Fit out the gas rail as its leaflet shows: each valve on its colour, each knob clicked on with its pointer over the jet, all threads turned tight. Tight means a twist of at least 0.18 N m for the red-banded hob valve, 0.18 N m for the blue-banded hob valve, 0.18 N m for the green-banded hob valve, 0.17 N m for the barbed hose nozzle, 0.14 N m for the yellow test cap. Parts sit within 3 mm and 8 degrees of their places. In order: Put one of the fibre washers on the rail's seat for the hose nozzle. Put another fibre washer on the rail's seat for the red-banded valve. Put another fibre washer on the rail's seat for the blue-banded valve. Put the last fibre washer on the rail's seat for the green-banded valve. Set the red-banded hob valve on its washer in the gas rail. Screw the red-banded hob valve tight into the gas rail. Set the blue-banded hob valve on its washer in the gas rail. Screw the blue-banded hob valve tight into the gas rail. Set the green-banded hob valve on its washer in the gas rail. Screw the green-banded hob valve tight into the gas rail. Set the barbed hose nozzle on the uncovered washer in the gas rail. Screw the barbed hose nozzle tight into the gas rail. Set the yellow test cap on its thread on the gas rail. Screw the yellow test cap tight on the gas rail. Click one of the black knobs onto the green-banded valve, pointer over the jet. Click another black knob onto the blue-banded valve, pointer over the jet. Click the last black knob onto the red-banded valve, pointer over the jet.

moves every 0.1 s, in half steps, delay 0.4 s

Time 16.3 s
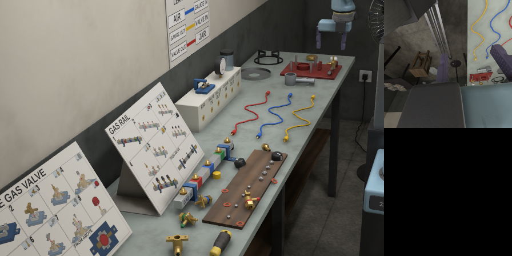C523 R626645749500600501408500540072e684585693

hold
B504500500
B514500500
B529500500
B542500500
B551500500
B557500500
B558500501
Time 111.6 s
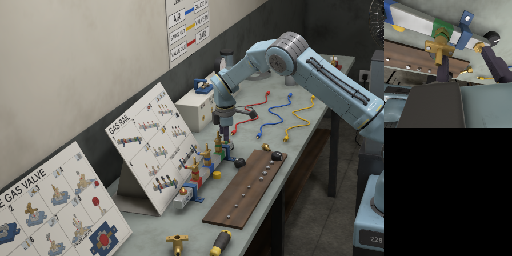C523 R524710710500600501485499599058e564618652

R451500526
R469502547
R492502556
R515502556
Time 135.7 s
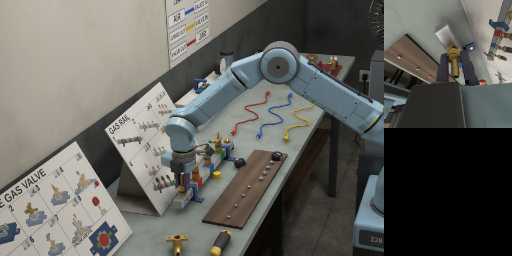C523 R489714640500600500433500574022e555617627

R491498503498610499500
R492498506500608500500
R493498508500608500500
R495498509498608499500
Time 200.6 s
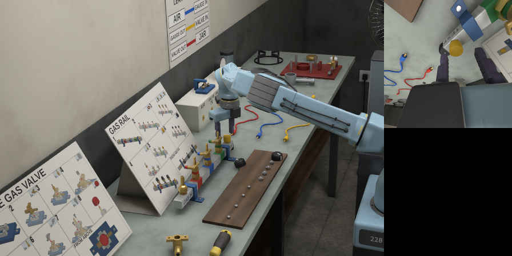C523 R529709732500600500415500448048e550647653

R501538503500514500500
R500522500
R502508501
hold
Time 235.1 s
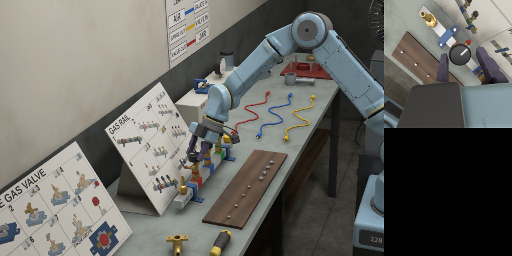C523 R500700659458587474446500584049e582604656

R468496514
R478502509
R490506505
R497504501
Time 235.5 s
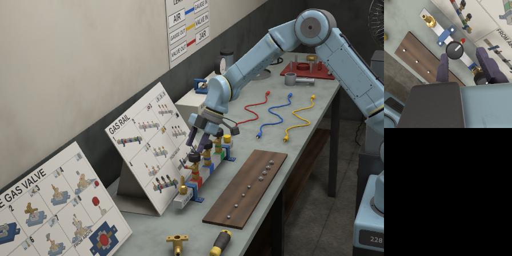C523 R499694662458587474446500584049e584602655

hold
hold
hold
R500502500
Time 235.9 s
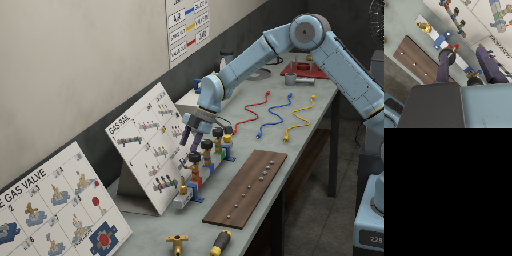C523 R495694664459587473446501584049e580605655

R500508500
R500512500
R500512500
R500512500
R500516500
R500522500
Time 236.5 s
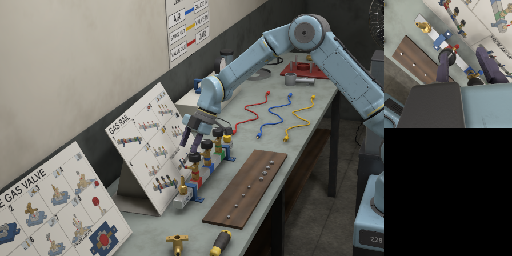C523 R495696663459587473446501584049e580605656

R500526500
R500530500
R500536500501500498500
R500540500
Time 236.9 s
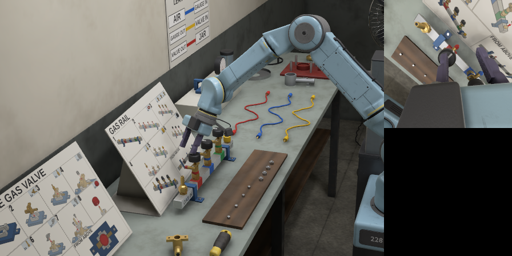C523 R495696663458587473446500584049e580606656

R500544500
R497502501501500498500
hold
hold
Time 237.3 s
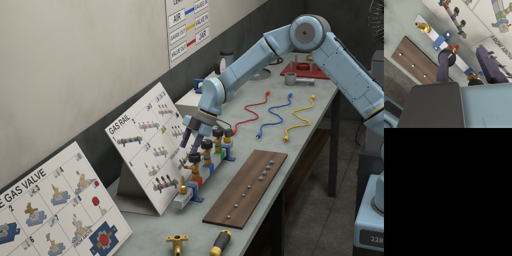C523 R495696663457586473446500584049e580606657

R501504498
hold
hold
R503496499501500498500
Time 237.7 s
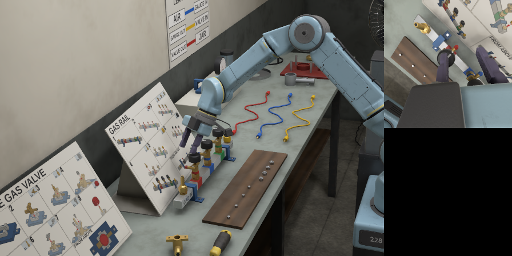C523 R494696664458586473446500584049e580606657

R506492496
R523490489
R542496482
R539500484
R523506489
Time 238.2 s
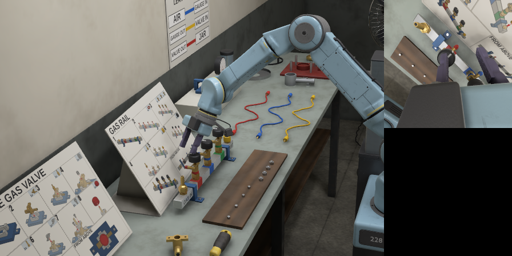C523 R495696663458587474446500584049e580605656

R503516492
R492524493
R485530495
R484528497500500500460
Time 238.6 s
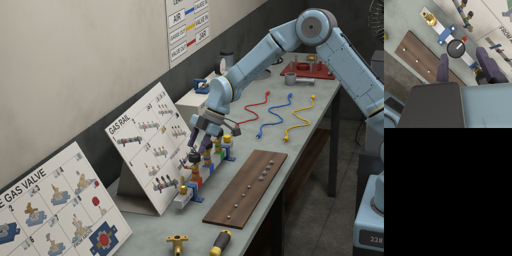C523 R501695661458587474446500584049e585601655

R490518499500500500460
R496504501500500500460
R500500500500500500462
hold
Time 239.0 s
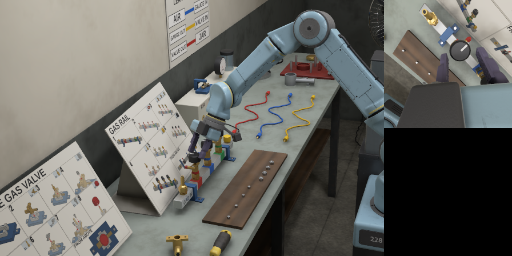C523 R500699659458587474446500584049e583603656

hold
hold
R500498500
R500496500
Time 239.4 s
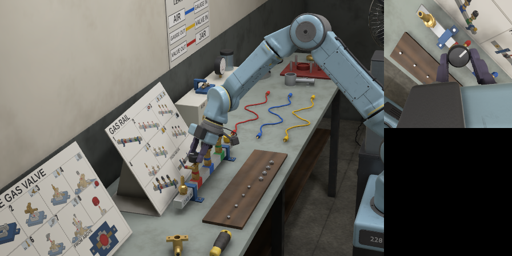C523 R499702659458587474446500584037e581605657

hold
hold
R500500500
hold
hold
hold
R500500500500500500511
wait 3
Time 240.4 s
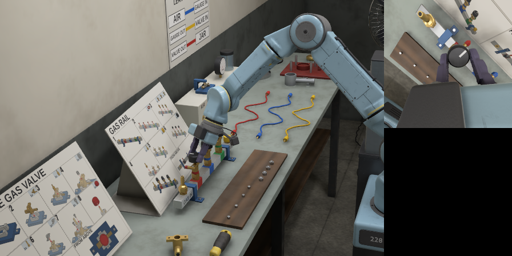C523 R499702659458587474446500584036e581605657

R502498501
R504490499
R515474499501500498510
R537450496504500493500
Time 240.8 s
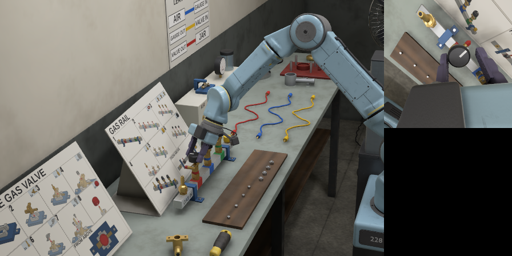C523 R499702659459587474446500584048e581605657

R559432488509500486510
R579422474514500477500
R582430469515500473500
R571442471513500479500
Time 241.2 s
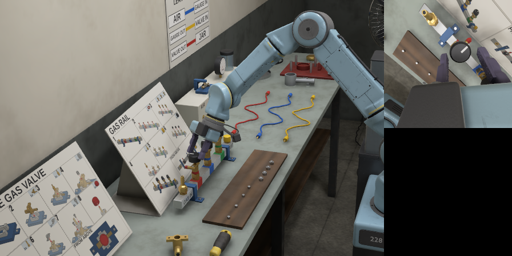C523 R503696659460588475446500584058e584600653

R551462481509500486500
R529482489505500491500
R513494494
R505500497
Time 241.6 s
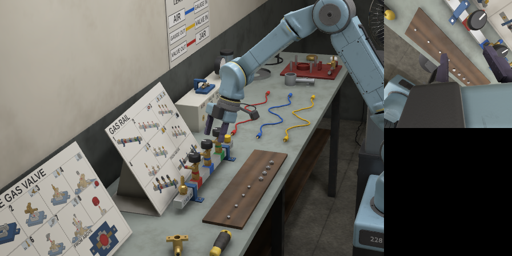C523 R518682654473595483447500585060e592588640

hold
hold
hold
hold
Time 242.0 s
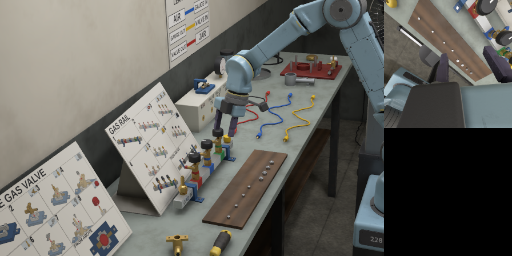C523 R523678651478597487447500585060e598584633

hold
hold
hold
hold
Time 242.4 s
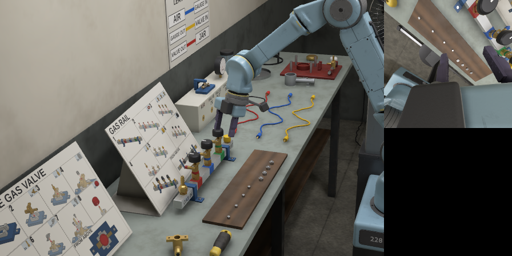C523 R523678652478597487447500585060e598584633

hold
hold
hold
hold
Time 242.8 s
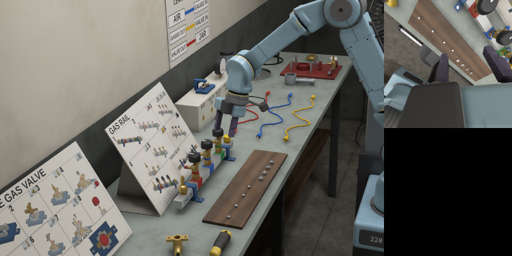C523 R523678652478597486447500585060e598584633

done
